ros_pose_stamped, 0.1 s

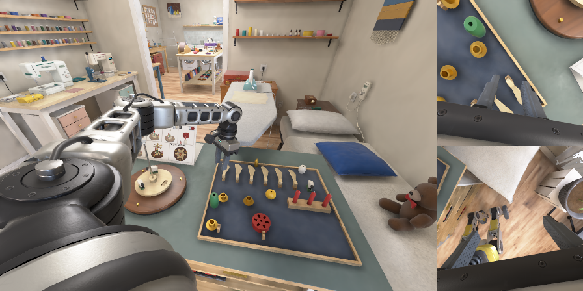R 300 -320 454, 0 0 -100, 0 -100 0, 110. L 435 456 107, -16 4 -99, 15 99 1, 38. Base. Head 50 34. Camera 97 68 539, 53 63 -56, 77 -64 0
right_pose: {position: {x: 0.3001, y: -0.3200, z: 0.4544}, orientation: {x: 1.000, y: 0.000, z: 0.000, w: 0.000}}
right_gripper: {position: 0.1100}
left_pose: {position: {x: 0.4350, y: 0.4557, z: 0.1074}, orientation: {x: -0.073, y: -0.994, z: -0.012, w: 0.082}}
left_gripper: {position: 0.0382}
base: {forward: 0.0000, left: 0.0000, turn_left: 0.000}
head: {pan: 0.871, tilt: 0.593}

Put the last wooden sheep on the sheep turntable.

left_pose: {position: {x: 0.4746, y: 0.4145, z: 0.1034}, orientation: {x: -0.045, y: -0.999, z: -0.009, w: 0.021}}
